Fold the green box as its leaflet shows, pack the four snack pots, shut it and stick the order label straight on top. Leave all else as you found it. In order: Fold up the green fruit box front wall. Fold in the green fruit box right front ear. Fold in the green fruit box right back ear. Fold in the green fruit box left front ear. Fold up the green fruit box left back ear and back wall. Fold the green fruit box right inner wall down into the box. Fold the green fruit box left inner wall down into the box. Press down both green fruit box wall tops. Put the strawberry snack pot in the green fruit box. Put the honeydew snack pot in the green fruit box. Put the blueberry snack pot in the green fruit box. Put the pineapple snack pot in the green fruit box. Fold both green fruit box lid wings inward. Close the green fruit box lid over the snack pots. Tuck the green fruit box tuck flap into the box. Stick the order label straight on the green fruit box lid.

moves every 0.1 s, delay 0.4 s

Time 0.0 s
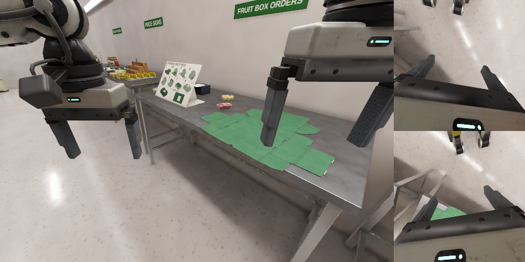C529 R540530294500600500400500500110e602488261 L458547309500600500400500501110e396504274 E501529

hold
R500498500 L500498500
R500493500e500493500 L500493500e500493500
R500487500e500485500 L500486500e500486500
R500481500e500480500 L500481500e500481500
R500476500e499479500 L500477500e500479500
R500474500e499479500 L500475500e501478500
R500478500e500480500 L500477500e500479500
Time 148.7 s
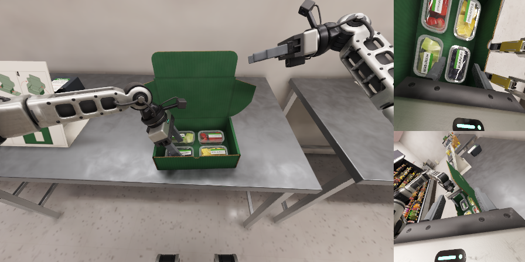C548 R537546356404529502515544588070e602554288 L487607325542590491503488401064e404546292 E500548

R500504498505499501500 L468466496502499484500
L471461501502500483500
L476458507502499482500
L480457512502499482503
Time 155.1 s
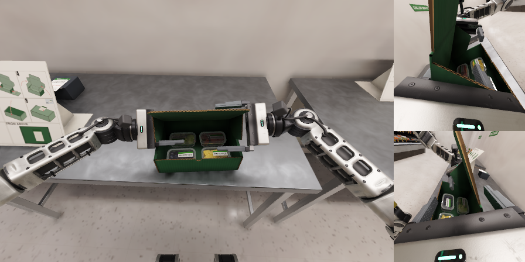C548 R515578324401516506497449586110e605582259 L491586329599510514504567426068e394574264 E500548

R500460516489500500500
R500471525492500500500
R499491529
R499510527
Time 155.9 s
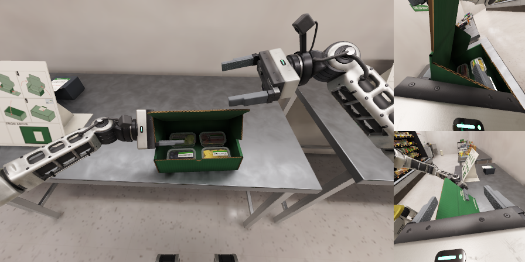C548 R517547328402521500497485599110e607566276 L491586329599510514504567426068e394574264 E500548

R500533486506500500500
R500535492506501500464
R498533497505500500500
R497531502505500500482
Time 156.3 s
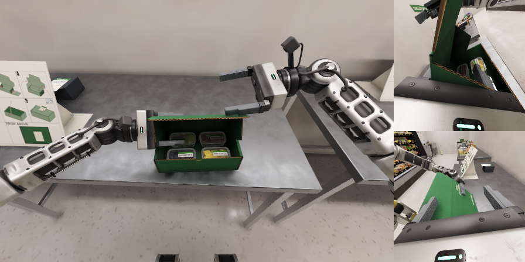C548 R517558331402520500496483598110e606571273 L491586329599509514504568427069e394574264 E500548

R495525504503499500500
R495516505502500500500 L501499500498501501510
R497508503501500500500
hold
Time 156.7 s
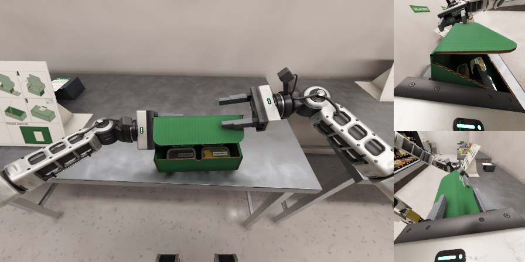C548 R516570327402518502497476597063e606576266 L491587329599509513503568427069e394574264 E500548

hold
R499502501501501499497 L498500500500500501513
R499502501501501499490 L490500500
L479500500e489491492
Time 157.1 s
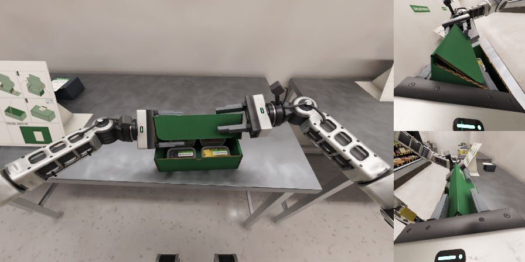C548 R515577328401516501496474597051e603580265 L491586329599509513503567426078e394574265 E500548

R499501499500500500508 L464501499
L455501499
L459501499497499500500
R500501500500500500497 L469502500493499501500
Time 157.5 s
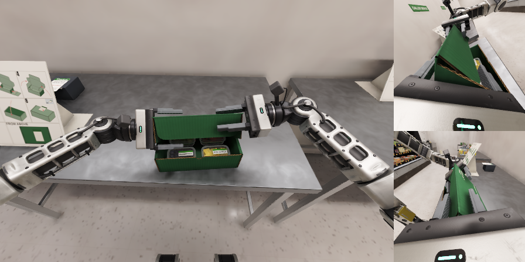C548 R515577329401517501497473596043e603580265 L489586329599510512502567426091e393573264 E500548

L483504501488500501500
L495506502484500501500
L501507503483499502500
R500501500499500499500 L501507502482499503500
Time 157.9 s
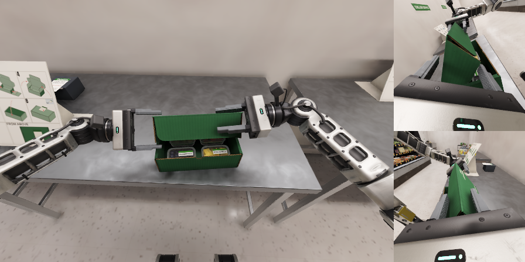C548 R515577328401516501497473596051e603580265 L473587328599511513503566425091e387568258 E500548

L500506502482499502500
L500506502483499502500
L501506502483499502500
L501506502482499502500
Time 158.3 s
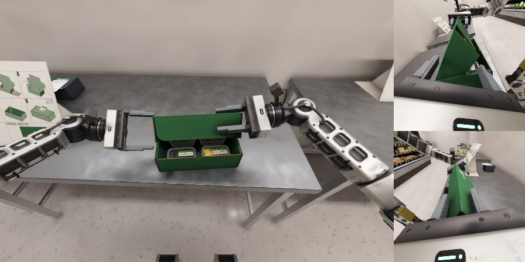C548 R515577328401516501497473596050e603580265 L468589329598515511502548412091e385566259 E500548

L502507502483499502500
L502508502485499502500
L503512501491499501500e504500507
L505515500496500500500
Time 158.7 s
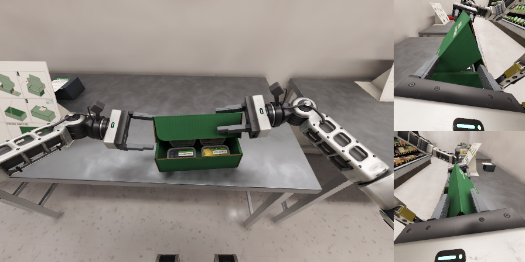C548 R515577328401517501497473596050e603580265 L469592330598521507502523403091e386564262 E500548

L504513500
L503511499
L503508499499500501500
L502508499
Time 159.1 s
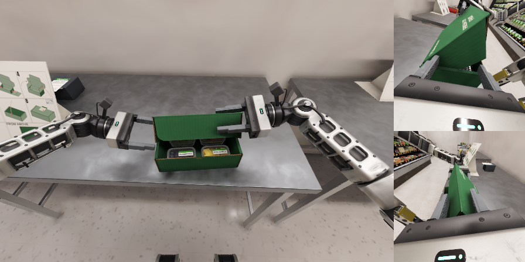C548 R515577328401517501497473596050e603580265 L470596330597524504503501400091e387564265 E500548

hold
hold
R501502500502499500500 L502508499
R502504499505498500500
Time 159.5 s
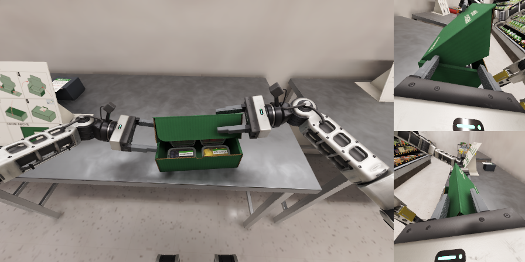C548 R515578329401517501497474596049e603580265 L470598331597523504504501400091e388565266 E500548

R503508497509498500500
R503512496513498501497
R503515495516499501496
R503517495518500500500
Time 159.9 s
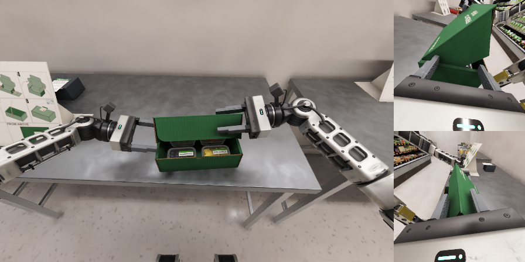C548 R515578328401517501496472596049e603580265 L470598331597523504504500400091e388565265 E500548

R502518495518501500500
R502519495515501500497
R502519495509501500500
R502517496
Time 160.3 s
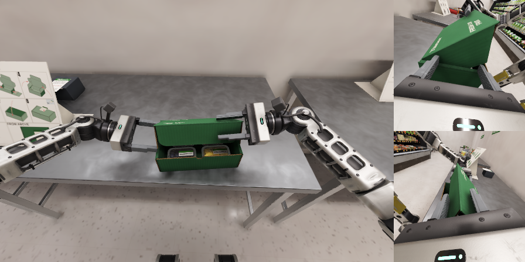C548 R515582325401514501494452588049e602583262 L470598331597522504504500400091e389566266 E500548

R502513497494501498500
R502510498487500498506
R502507499483500498500
R502505500482501498505
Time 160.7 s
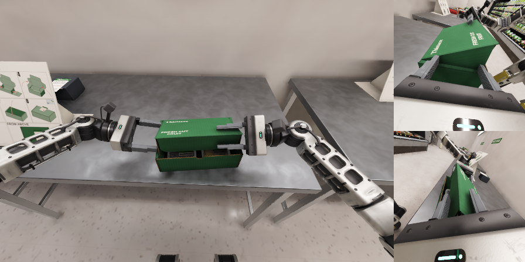C548 R516589322401512504495437577046e601587256 L470598331597522504504500400091e389566266 E500548

R501505500481501498500
R501505499481501498504
R501505499481501498500
R501506498481500498505
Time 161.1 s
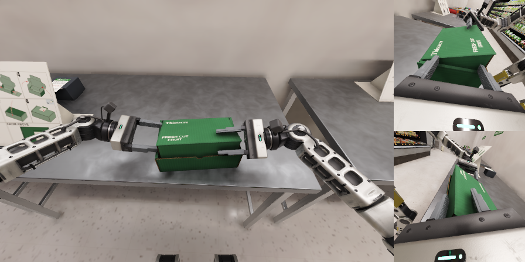C548 R516592321401514501494449586053e602586255 L470598331597522504504500400092e389566266 E500548

R501508498482500499500
R501509498483500499505
R501510497485500499500
R501510498489501498500
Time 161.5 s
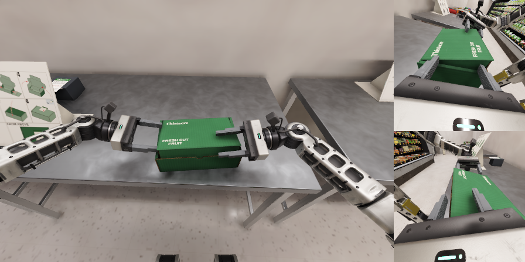C548 R516593319401517497494478597064e603584257 L471598331597522504504500400091e389566266 E500548

R500508499492501499500
R500505500495500499500
hold
R500502500
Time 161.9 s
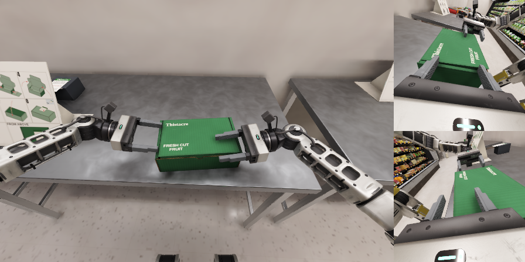C548 R516596318402517493493498600069e603584258 L471598331597522504504500400091e389566266 E500548

hold
hold
R501498501499500500500 L498502499
R502493501 L497495498
R503484501 L495479496
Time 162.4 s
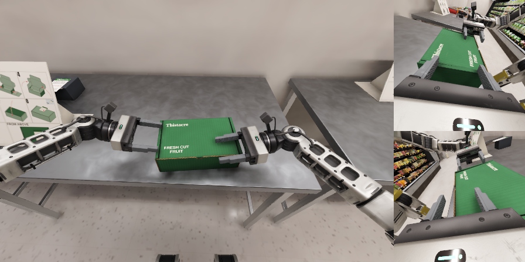C548 R516598318402517493494506600069e604584258 L471598331597522504504500400091e389566266 E500548

R505476500500500500485 L495463494
R508472501 L497457491
R509473501500500500494e512486503 L498457489
R508479500 L499466491
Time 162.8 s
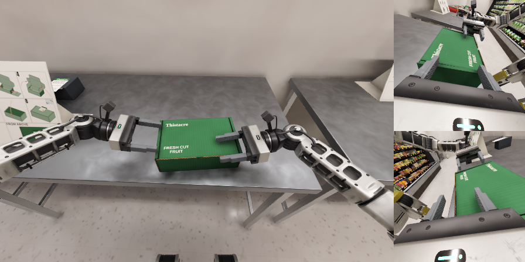C548 R517596318402517492494507600069e604583258 L470596330597524503504499400091e388565265 E500548

R505487500 L499477494
R502493501 L500490497
R501498501 L500497499
hold
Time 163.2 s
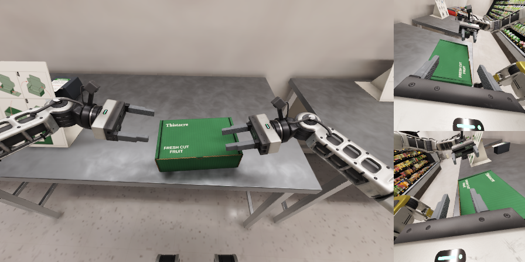C548 R520586318402517493494507600050e609578259 L469580326597525504504500400091e382556261 E500548

hold
hold
R499500500
R499497500500500501500
R498494499499499503500e501498502
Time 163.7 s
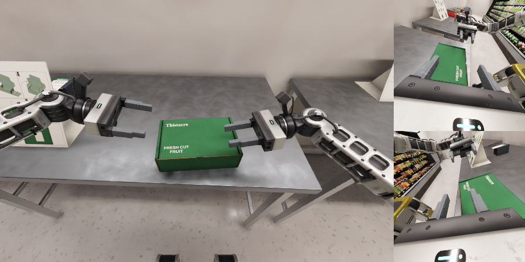C548 R521582318402517493494507600050e610576259 L468574325597524504504500400091e380553260 E500548

R497491499497499504500e502495504
R497488500496500505500e503494505
R496486500495500507500e503494505
R496483501494499508500e503493506
R497481503493500508500e503491507
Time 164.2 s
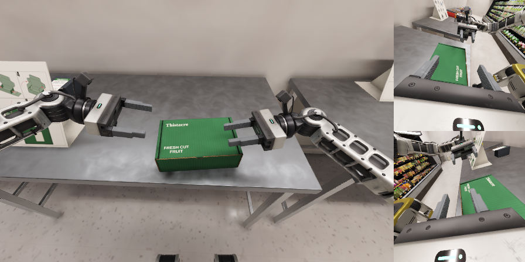C548 R521580318401514491493508599050e610576259 L468574325597524504504500400091e380553260 E500548

R498479504491500509500e504489507
R499477505490501510500e505488507
R500477508489502510500e506486507
R502477511488503511500e506485507
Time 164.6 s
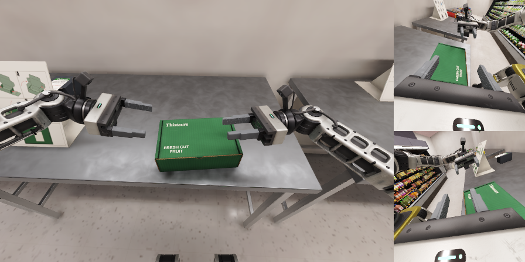C548 R519573318401503490491515598050e611573262 L469573325597524504504500400091e380553260 E500548

R505477515486504511500e505485507
R507478519484506510500e506484505
R510480522483507510500e506483505
R513482526483508510500e507482504
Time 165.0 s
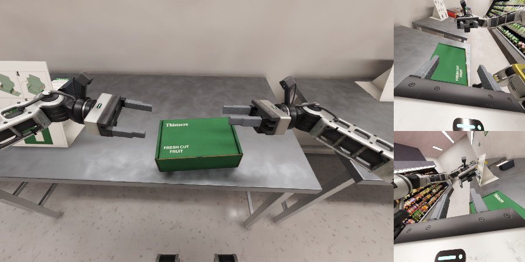C548 R519563321401487493489530595050e614568265 L468573325597524504504500400091e380553260 E500548

R517485530482510510500e506482504
R521489533480512510500e507482501
R525493535479513510500e507482500
R529496537479514509500e507482499
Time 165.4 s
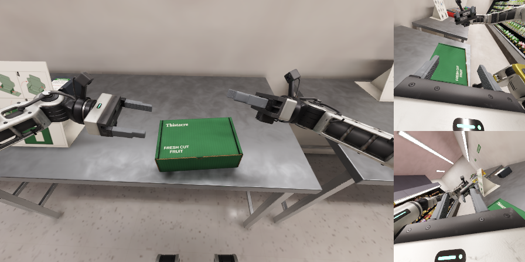C548 R522554330404472507492550586050e616560268 L468574325597524504504500400091e380553260 E500548

R533500537479515508500e507482497
R537504536479516509500e507481496
R541508534479517509500e506483496
R545512532479517509500e506486494
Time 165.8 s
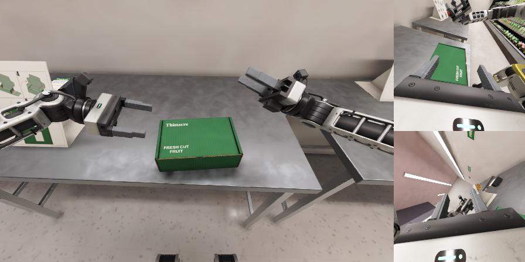C548 R532550345412465533497573568050e619552268 L468573325597524504504500400091e380553260 E500548

R547515528479517509500e506486493
R549517524480517509500e506486492
R549518519481516509500e505488493
R549519515482516509500e505489492
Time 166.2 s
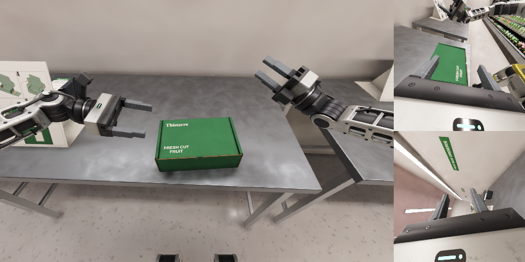C548 R546552359426469560500589545050e622544267 L468573325597524504504500400091e380553260 E500548

R548520510483516510500e505489491
R546521506484515510500e505491490
R542520503485514509500e504492492
R539519500486513509500e504493491
